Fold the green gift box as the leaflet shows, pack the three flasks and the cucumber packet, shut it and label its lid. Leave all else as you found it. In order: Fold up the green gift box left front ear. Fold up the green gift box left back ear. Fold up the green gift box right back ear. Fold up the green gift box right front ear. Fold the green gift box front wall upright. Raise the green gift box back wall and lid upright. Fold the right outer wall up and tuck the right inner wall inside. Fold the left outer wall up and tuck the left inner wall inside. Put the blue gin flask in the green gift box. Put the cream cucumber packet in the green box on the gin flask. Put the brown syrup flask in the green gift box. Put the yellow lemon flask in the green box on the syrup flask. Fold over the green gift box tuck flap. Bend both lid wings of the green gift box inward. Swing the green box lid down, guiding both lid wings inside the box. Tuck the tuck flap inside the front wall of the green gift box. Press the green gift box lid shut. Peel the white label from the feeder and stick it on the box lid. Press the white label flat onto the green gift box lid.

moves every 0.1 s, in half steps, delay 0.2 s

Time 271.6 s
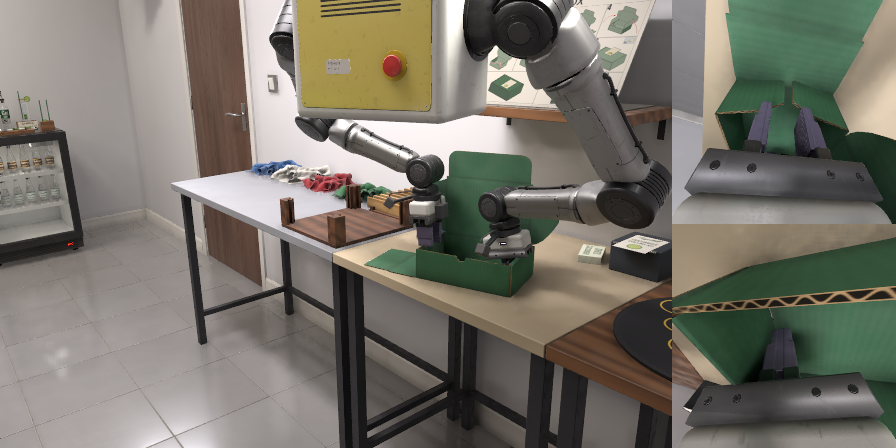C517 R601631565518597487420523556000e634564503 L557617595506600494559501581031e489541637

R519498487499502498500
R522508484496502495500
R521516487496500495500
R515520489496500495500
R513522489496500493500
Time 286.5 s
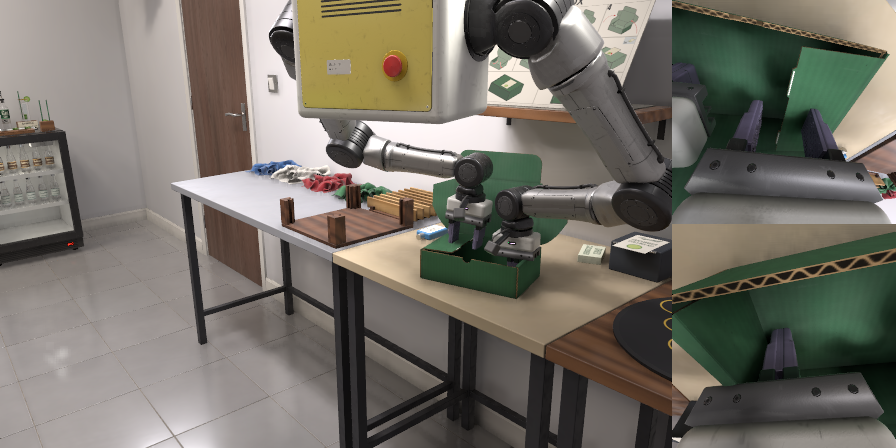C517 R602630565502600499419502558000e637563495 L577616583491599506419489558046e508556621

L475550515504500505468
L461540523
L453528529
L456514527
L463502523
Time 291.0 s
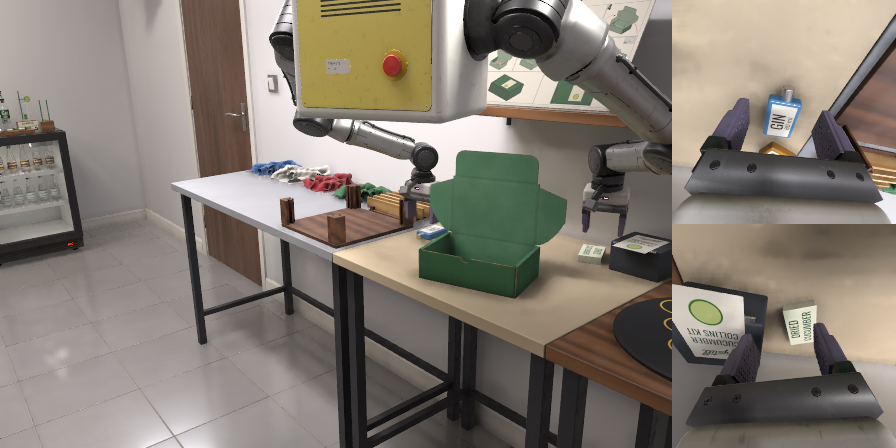C517 R661611593506599511414500551067e654544506 L561619653500600500433500574078e486538639

R499508530 L519510519
R499504509502498499500
hold
R499500498500500500500
hold
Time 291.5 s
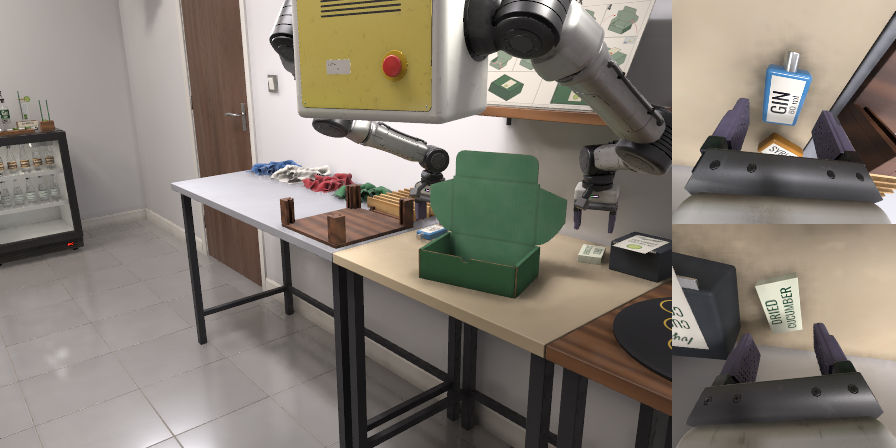C517 R662614604507599512414500550067e648545521 L568622660500600500435500576078e499539637

R500500500
R500502500
hold
hold
hold
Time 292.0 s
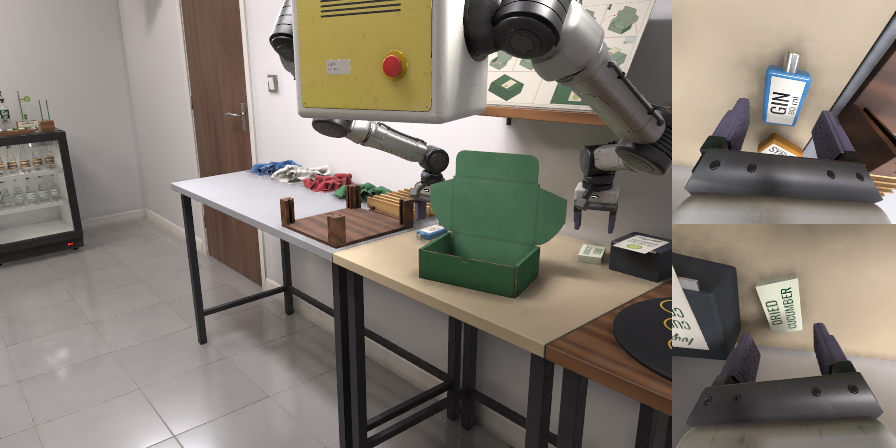C517 R662614604507599512414500551067e648545521 L568622660500600500435500576078e499539637

R502516506500500500511 L500512500
R505532509 L503526501
R506548511 L502536499
R506558511 L502540499502500499472
R503556508 L500534500
R499548504500500500474 L500522500
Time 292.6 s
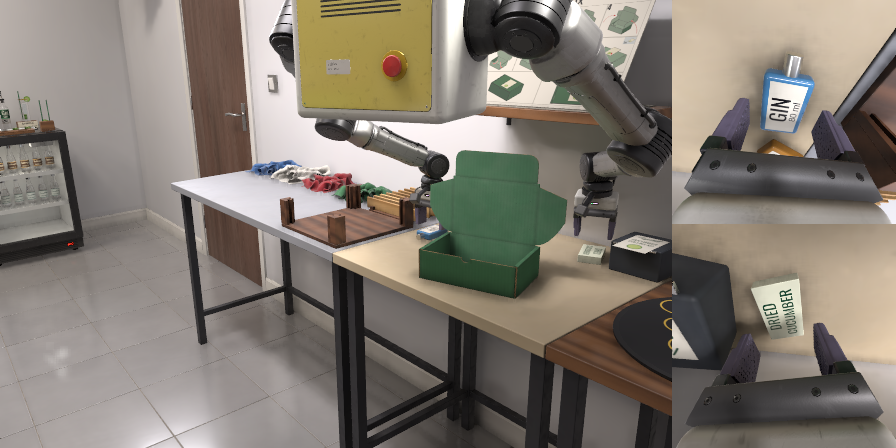C517 R663620606507599512414500551068e645546525 L568627660500600500435500576078e501542635

R501534502 L500510500
R501520502
R500510500
hold
hold
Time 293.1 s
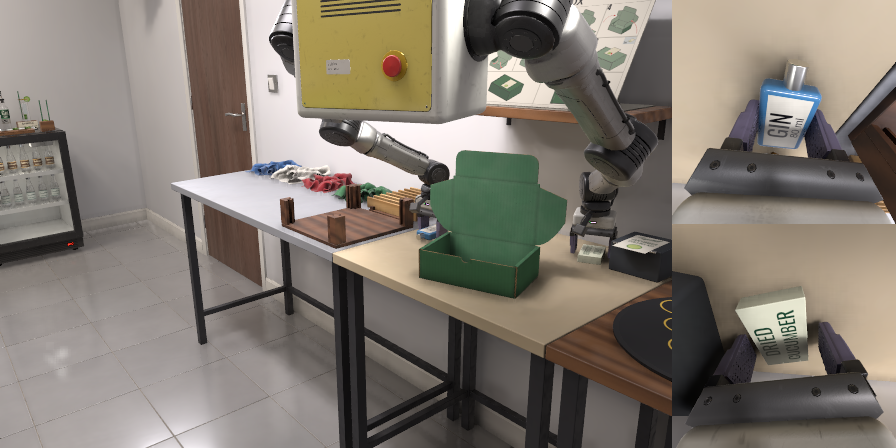C517 R663631607507599512414500551074e638549531 L568632660500600500435500576055e504544633

L500500500500500500494
hold
hold
L501488502
L497476497
L477464470
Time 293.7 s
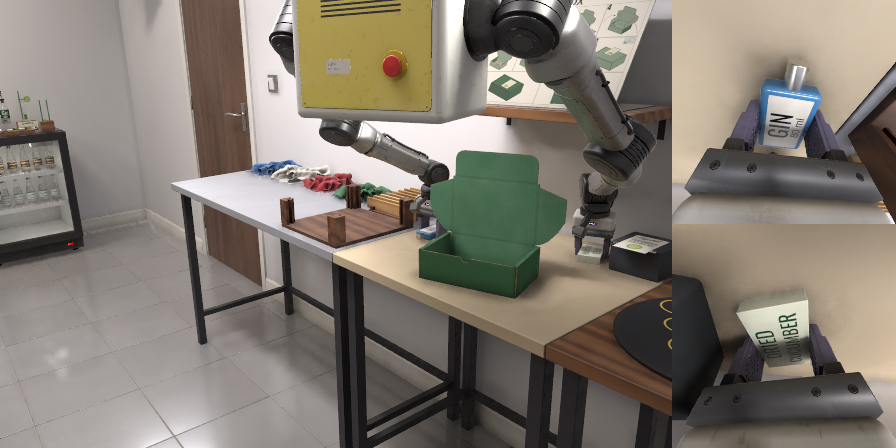C517 R663632607507599512414500551054e638549531 L568632660500600500435500576055e503544633

L454460439
L441462425498494501500e410482520
L440464421497488499500e418482515
L442466420498486501500
L440468421498486501500
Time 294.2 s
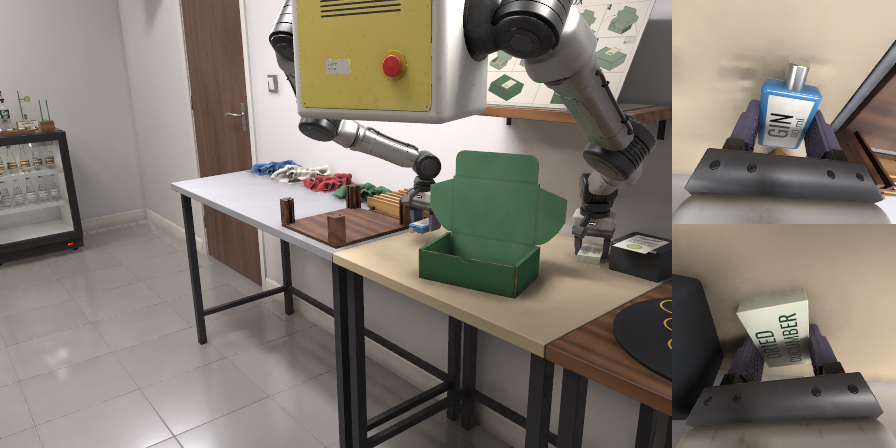C517 R663632607507599512414500551054e638549531 L560623650500600501433500574055e488541638

L440468421498486501500
L440468421500486500500
L444468420500486500500
L454470418498486501500
L492476418498490501500e497510492
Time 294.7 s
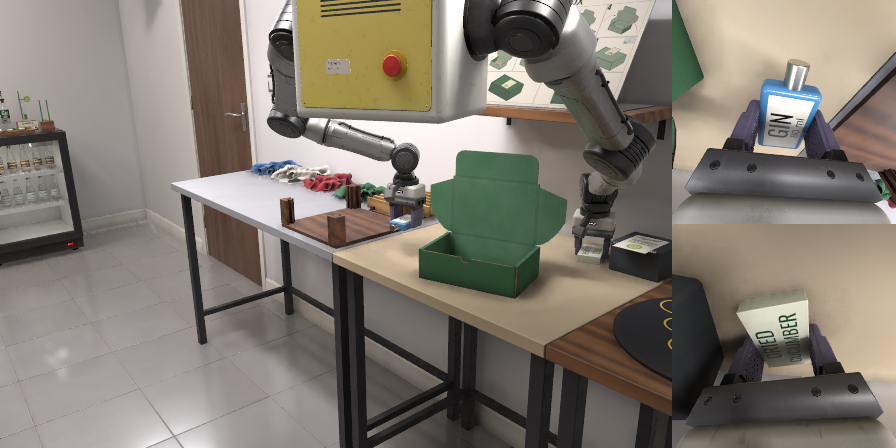C517 R663632607507599512414500551054e638549532 L544614629501600501424500565055e468538638

L534486419500494500500e542526494
L566494427
L579498433
L583500440
L583500440
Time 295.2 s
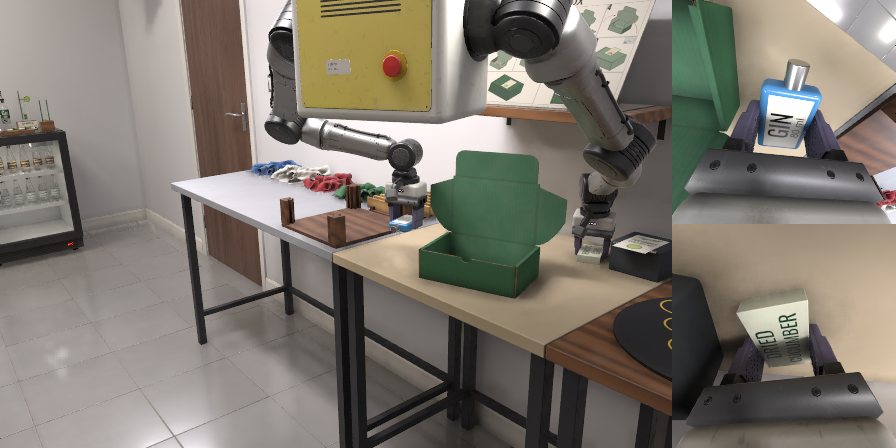C517 R663632607507599512414500551054e638549531 L545609607501600500419500559055e471543635

L583500440e595528475
L585500440e595522470
L586500442e594522464
L583500440e590520459
L583502440e588516456
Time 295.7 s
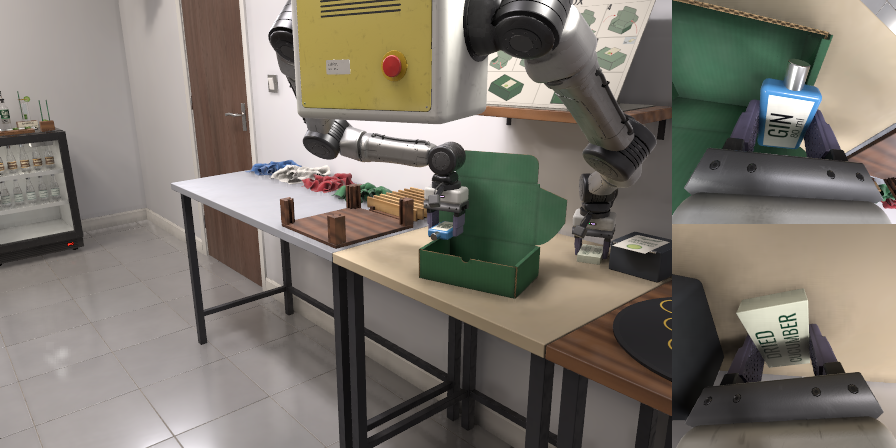C517 R663632607507599512414500551054e638549531 L568609590500600500419500559055e496552628

L582506443e585510451
L568528452
L549552464
L523570482
L506576494
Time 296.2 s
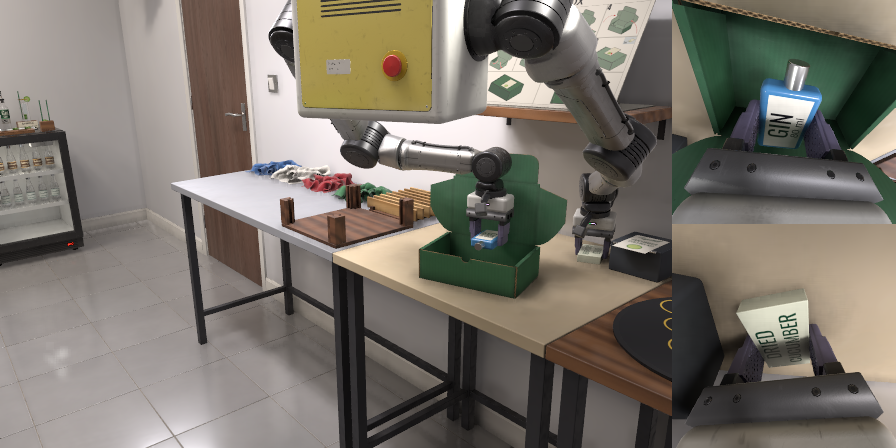C517 R663632607507599512414500551054e638549531 L590612575500600500419500559055e519556615

L498564501
L498546501
L500530500
L500518500500500500513
L498508501
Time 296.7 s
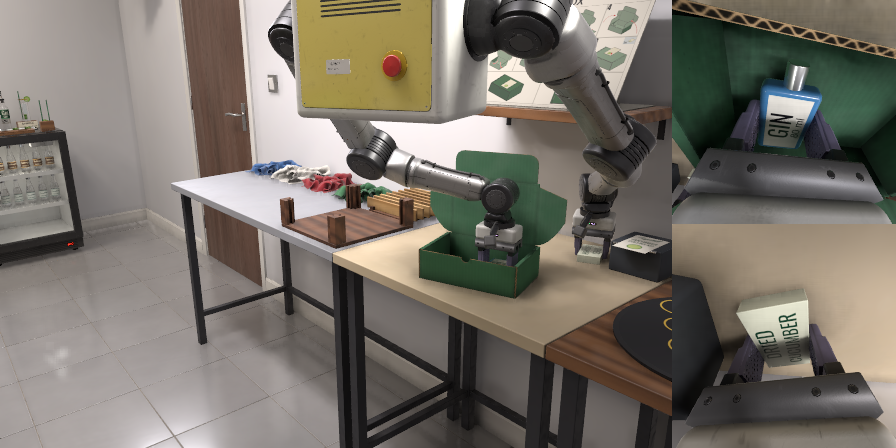C517 R663632607507599512414500551054e638549531 L593629572500600500419500559055e522561606

L499504503e504496505
hold
hold
hold
R502486499 L499478498498500501510
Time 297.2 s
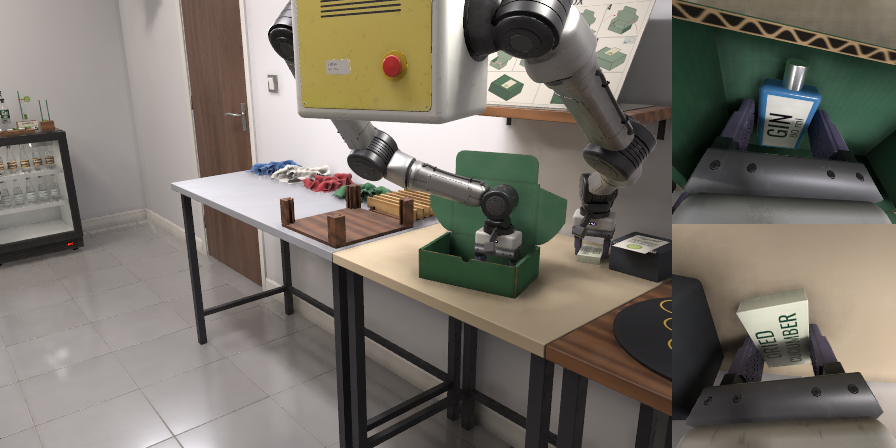C517 R663632607507599512414500551054e638549531 L593632573500600500419500559068e522561606

R499468498e525488481 L500452500
R495438491 L499426504
R489414480 L492412507
R490414457500500500500 L471420520
R492428437 L448440539e453478556
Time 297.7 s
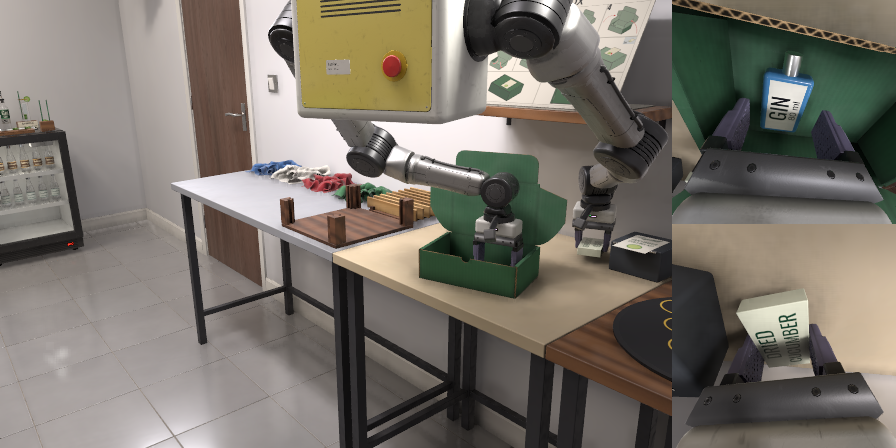C517 R662624606507599512414500551054e643547527 L593622573500600500419501559078e522559610

R497456415 L429468553e433480558
R503478402500502500500 L421490560e420484550
R504492393 L417500561e412484544
R502496394499502503500 L417504561e410480541
R491500398499504503500 L418504563e411476536
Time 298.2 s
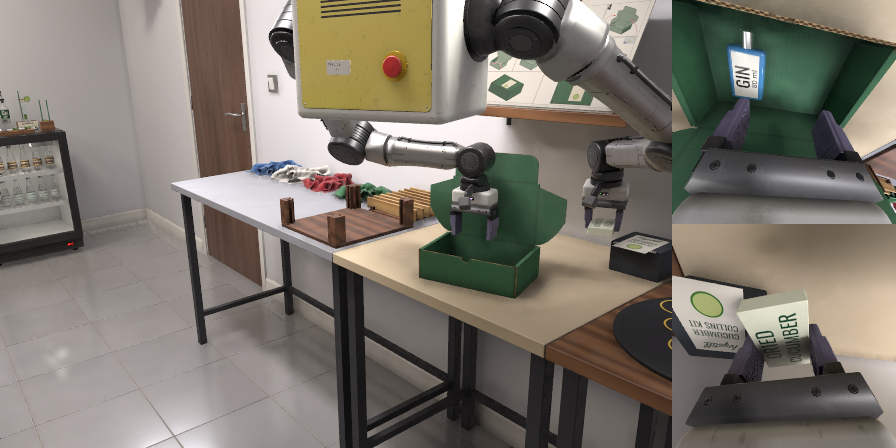C517 R661608588508599512414500551054e655543503 L579608584501600500419501559078e507554623

R476502403 L420502563e412474532
R458504406500502500500 L419502561e412470527
R445506413500502500500 L419502561e412468521
R439506419500502500500 L419502561e413464517
R432506428500502500500 L418502563e414460514
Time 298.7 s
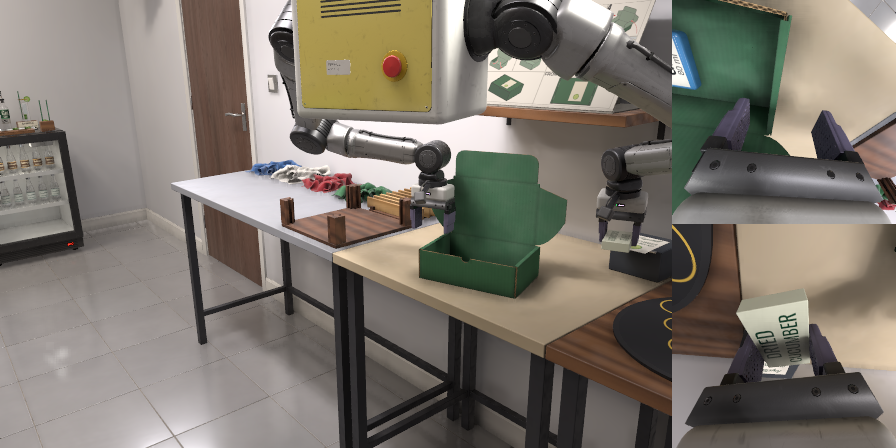C517 R656608560508599512415500553054e659537477 L556609601500600499419501559078e483547633

R418506464 L423504566e422458512
R409504505498502501500 L436504572502498499500
R408500539499504503500 L471506584502488499500
R412498553e475554559 L512510591501476502500
R415498556500502500500e472554568 L548512585500470500500
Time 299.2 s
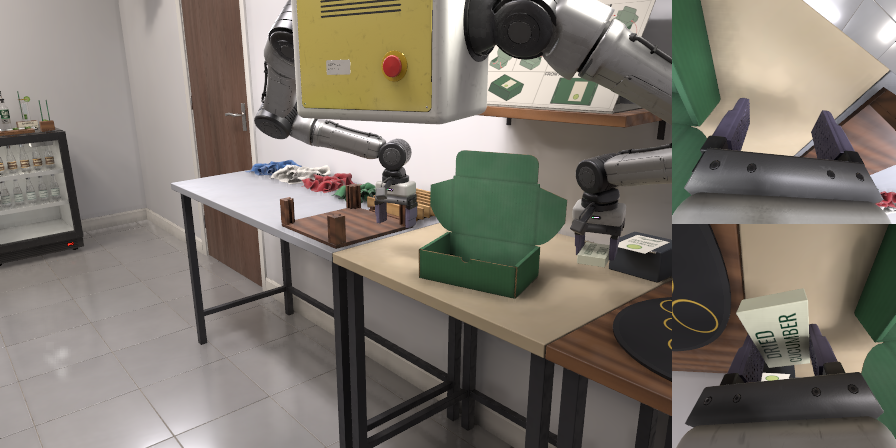C517 R636609547508599512416500555054e656539468 L536610618501600500419501558078e460537636

R415498556e467554570 L564514578500470500500
R411500555500502500500e459554573 L567514575500470500500
R413502555500504500500e455550572 L564512571500472500500
R415506556 L553510558500478500500
R420518552 L539506542502484499500
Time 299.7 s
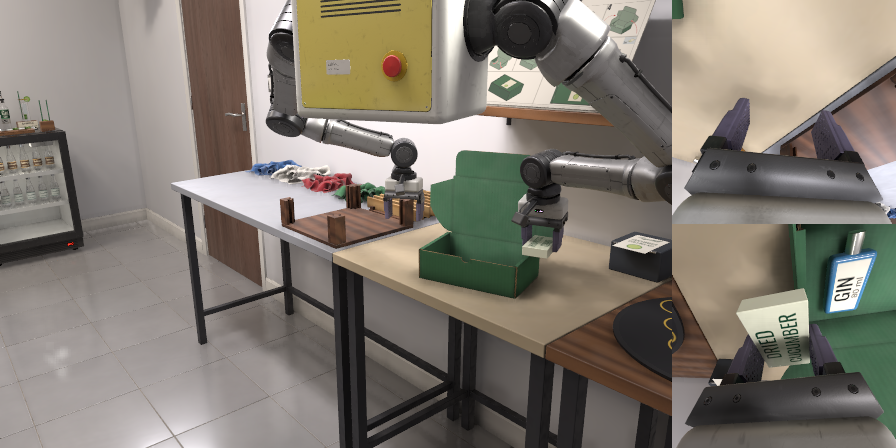C517 R612609562508599511418500557054e647554485 L547613641500600500407500536078e471538638

R443542536 L520504521502492499500
R466562518
R487562504
R498548501
R502530499
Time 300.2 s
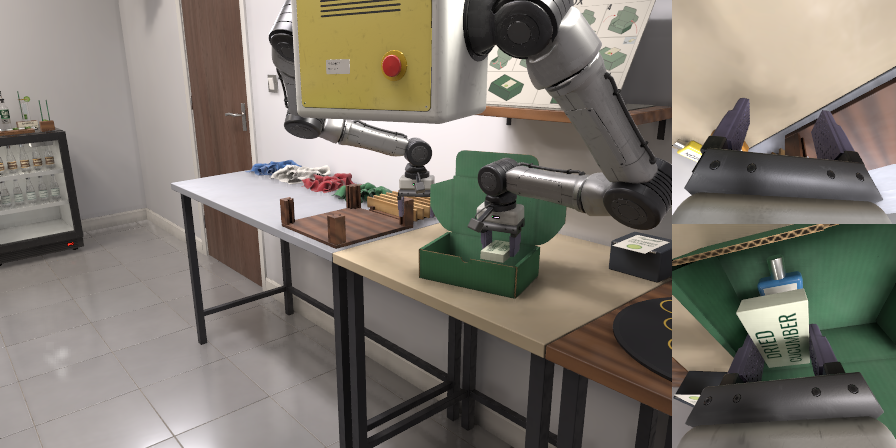C517 R594617574508599511419500558054e634564500 L556615651500600500403500524078e480539638

R502518499500502500514
R500508500
hold
hold
hold
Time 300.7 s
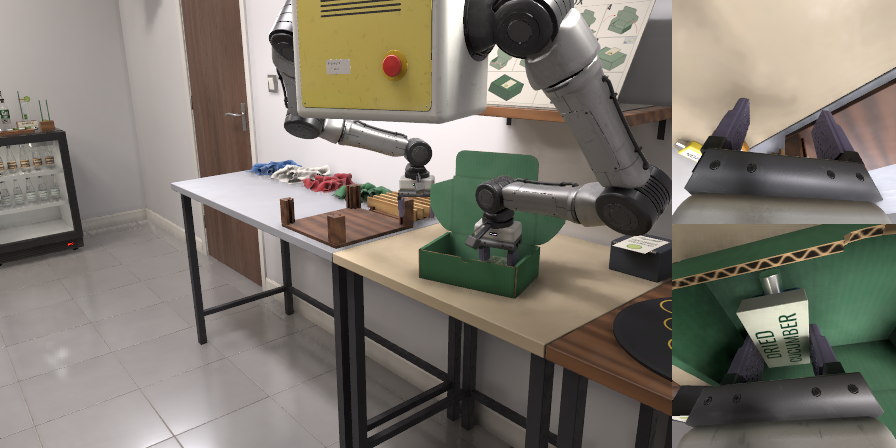C517 R594625574508599511419500559055e632566499 L556615650500600500403500524078e480539638

hold
hold
hold
R500480500e511492503
R502454499e518486504
R507428496e525482500
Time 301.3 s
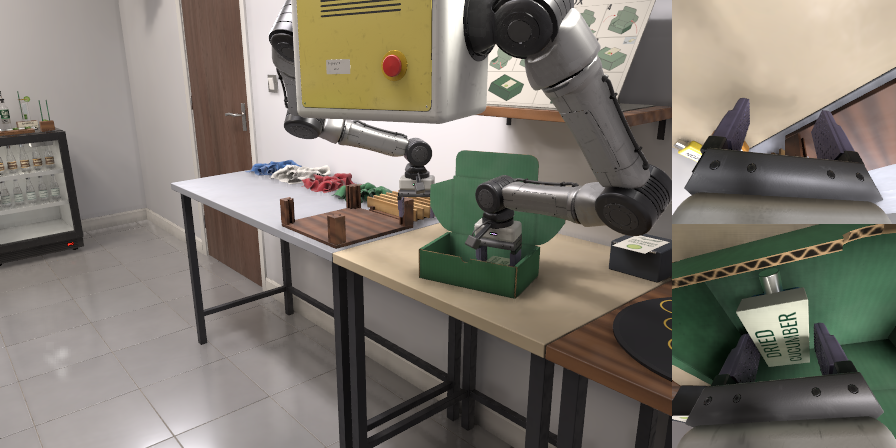C517 R594625574508599511419500559068e632566499 L556615651500600500403500524078e480539638

R513416487
R533430466497500503500
R552454442491500505500
R566476427489500506500
R570490426492500507500
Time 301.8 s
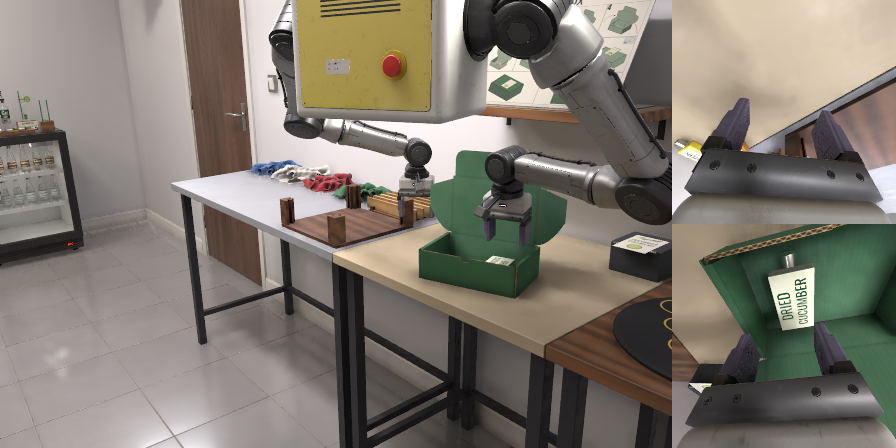C517 R599607568507599510419500559068e639561497 L555615651500600500403500524078e480539638

R570496426492500507500
R567496429491500505500e542442429
R554496442493500504500
R539496459495500504500
R518498479
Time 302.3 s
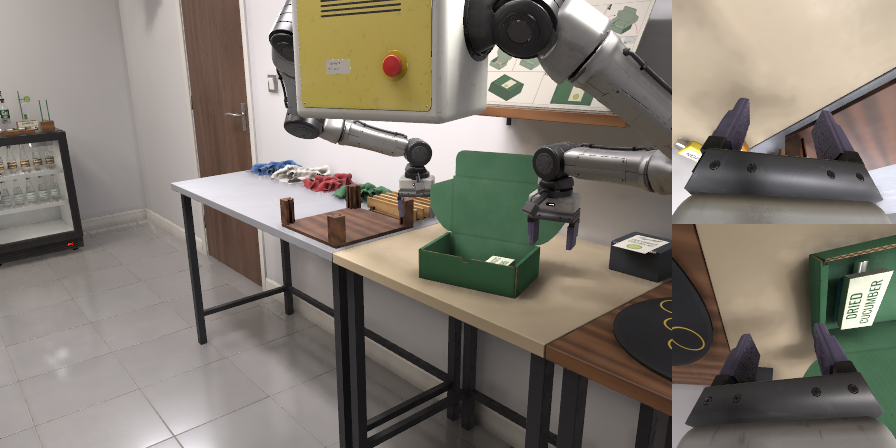C517 R617604549501600502419500559068e651548477 L556615650500600500403500524078e480539638

R506500494
hold
hold
hold
L498500501500498500500
R499500503 L496500501 B501500499
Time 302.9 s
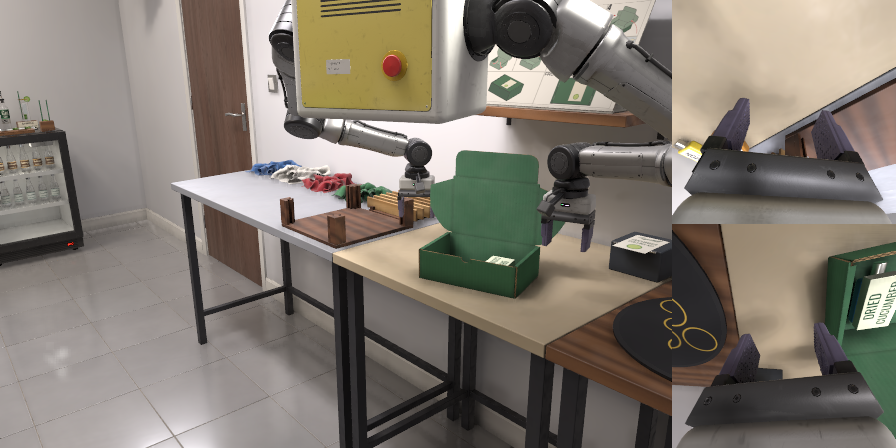C517 R621604545500600500419500559068e654542471 L556615651500600500403500524078e480539638

R499500504500498500500 L496500499 B501501497
L496500501 B500501496
R497500503500498500500 L489502499500498500500 B500501495
R497500505500498500500 L489500499 B500501494
R501500508500496500500 L489498499500496500500 B501501493
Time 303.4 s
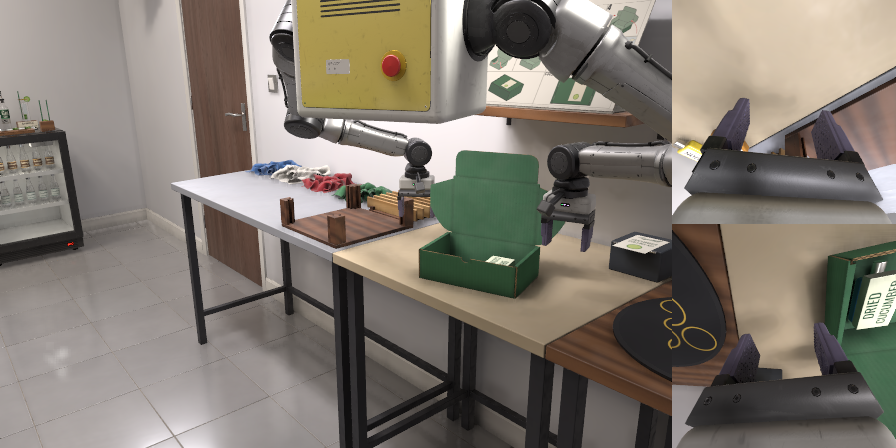C517 R621604545500600500419500559068e654543471 L555615651500600500403500524078e480539639

R501500508 L488500502 B501502492
R501500510500496500500 L486500503500496500500 B500502491
R495500510500496500500 L481500500500496500500 B500502489
R497500511500496500500 L481500500500496500500 B501502488
R500500513500494500500 L481500500500496500500 B501503488
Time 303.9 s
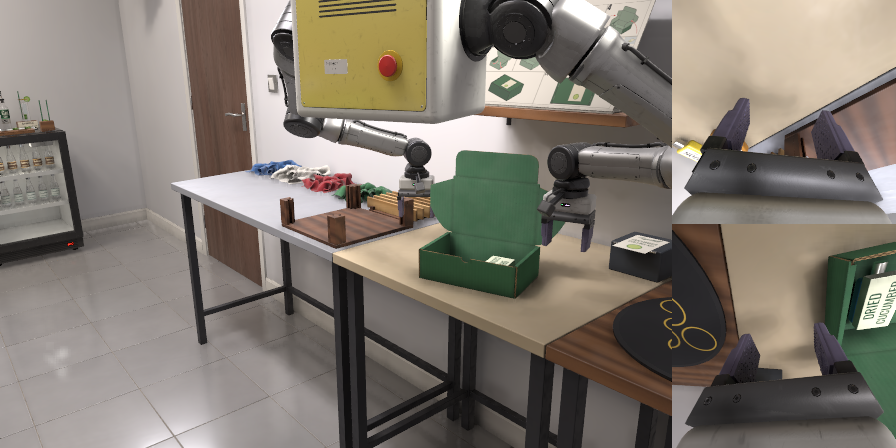C517 R621604545500600500419500558068e652544470 L555615651500600500403500523078e480539641

R501500515500494500500 L480500503500494500500 B501503487
R494500513500494500500 L475502500500494500500 B501503486
R499500515500494500500 L477500499500494500500 B500503485
R499500515500494500500 L475500500500494500500 B501504484
R497500516500494500500 L473500501500492500500 B501504483
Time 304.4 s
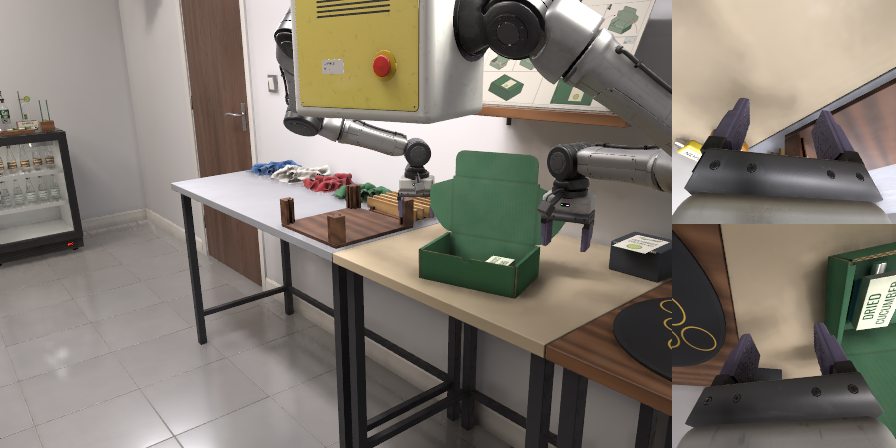C517 R621604545500600500419500558068e648545469 L556615651501600500403501523078e480538644

R500500519500494500500 L473498503500492500500 B500504483
R498500518500492500500 L470500499498492501500 B501504482
R498500518500492500500 L470502499498492501500 B501504481
R503498516500494500500 L482498502 B501505482
R503500501 L492500494e497494503 B501505490
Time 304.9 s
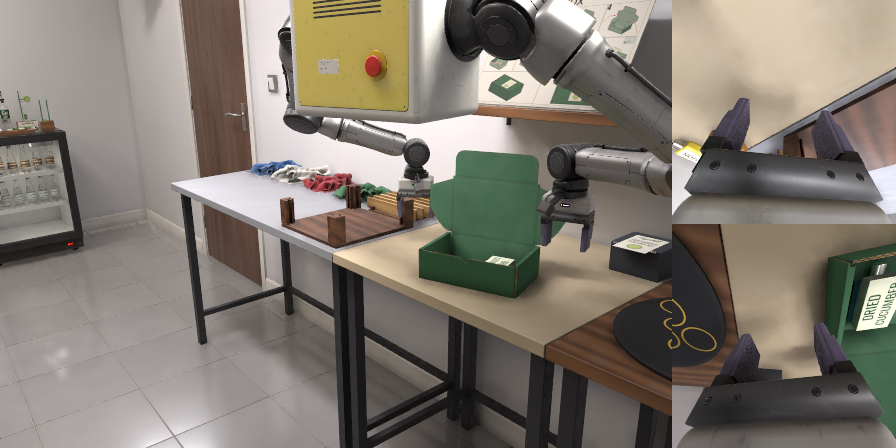C517 R621604545500600500419500558068e644547467 L555615651500600500403500523078e480537649

R504500494 L502500493 B500505498
R504500492 L506500492 B500505501
R506502492 L505500490 B501505501
R508500493 L508500491 B501505500
R509500490 L508500493 B501505500
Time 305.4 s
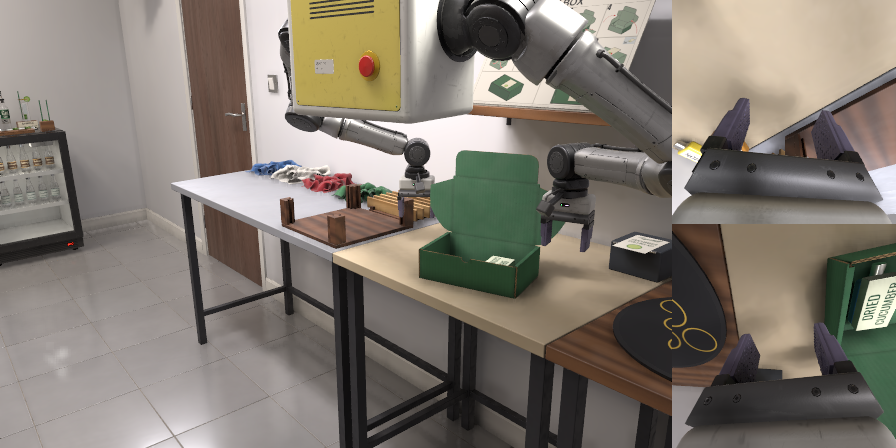C517 R621604545500600500419500559068e640546466 L556615650500600499403500524078e480536653

R505500490 L506502492 B501505500
R506500492 L508500491 B500506500
R508500491 L508500491 B500506500
R507500489 L505500490 B501506500
R508498491 L508500491 B501506500
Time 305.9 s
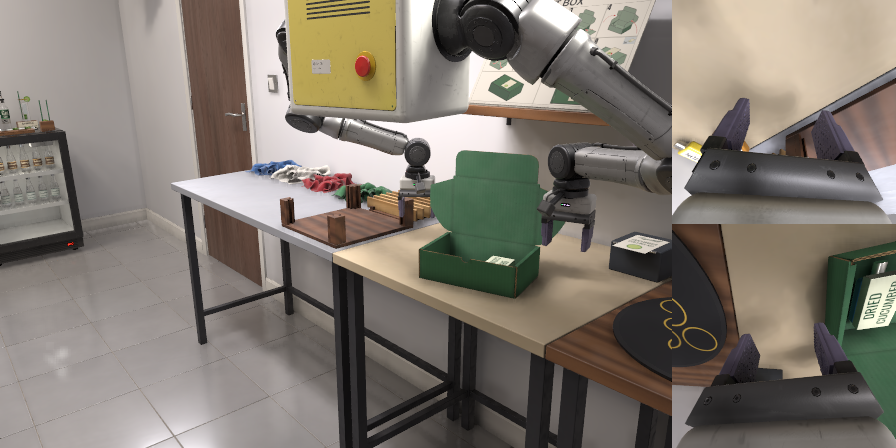C517 R621604545500600500419500559068e639544466 L556615651500600499403500524078e480538655

R508500491 L508500491 B501506500
R505502490 L505500490 B501505500
R507500489 L507500489 B500505500
R507498489 L509500489 B500506500
R505500490 L507500489 B501506500
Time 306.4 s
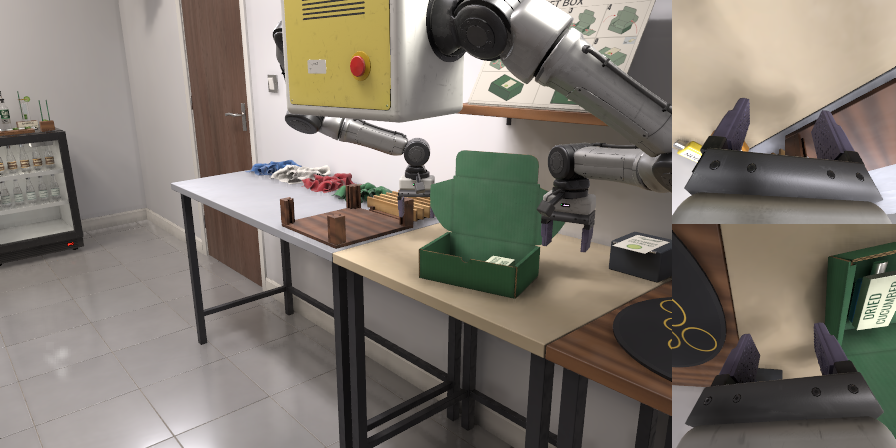C517 R621604545500600500419500559068e638543466 L556615651500600500403500524078e480538657

R506500494 L508498493 B501506500
R510500492 L508500493 B501506500
R507500489 L507502489 B501506500
R507500489 L506500492 B500505500
R508500491 L508498491 B500505500
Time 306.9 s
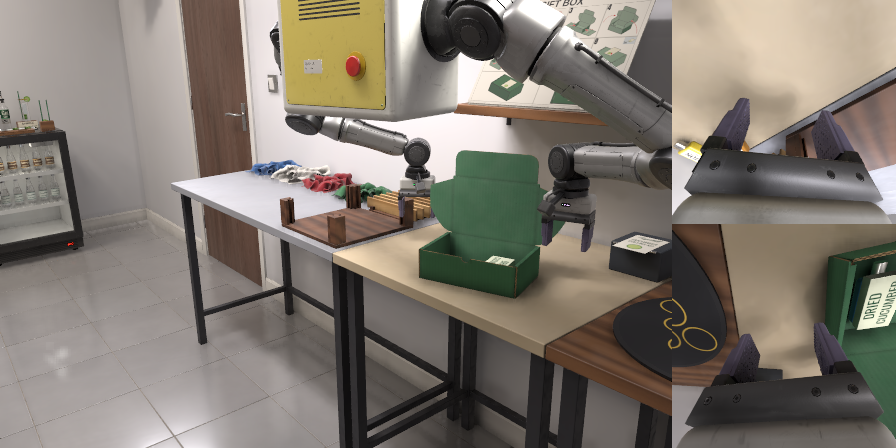C517 R621604545500600500419500559068e636541466 L556615651500600499403500524078e480539659

R507500489 L507500489 B501505500
R508500493 L508500491 B501506500
R506500494 L506500492 B501506500
R503500491 L503500491 B501505500
R506500492 L506500492 B500505500
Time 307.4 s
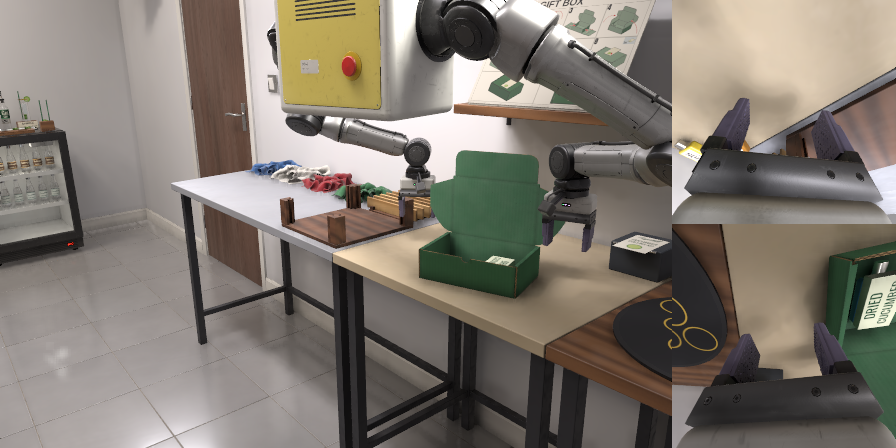C517 R622604545500600500419500559068e635540466 L556615651500600500403500524078e480540660

R508500491 L508500491 B500505500
R504500492 L504502492 B501505500
R506500494 L506500494 B501504500
R506500494 L506500494 B500504500
R506500492 L506500492 B500504500
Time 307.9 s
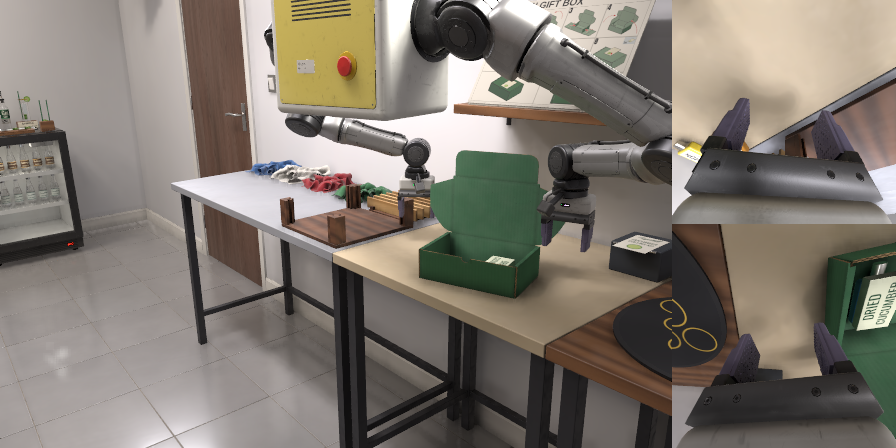C517 R621604545500600500419500559068e633538466 L556615651500600500403500524078e479541662

R504500492 L504500492 B501504500
R505500496 L507498496 B501504500
R504500494 L505500496 B500504500
R502500493 L503502495 B500504500
R502500493 L502502493 B501503500
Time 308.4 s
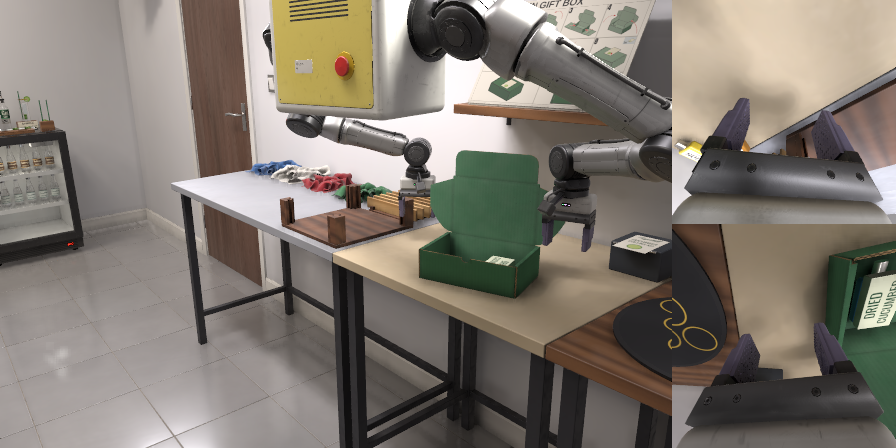C517 R622604545500600500419500559068e632537466 L556615651500600499403500524078e480542663

R505500496 L505498496 B501503500
R505500496 L505498496 B500503500
R503500495 L501500496 B500503500
R503500495 L501502496 B500503500
L505500496
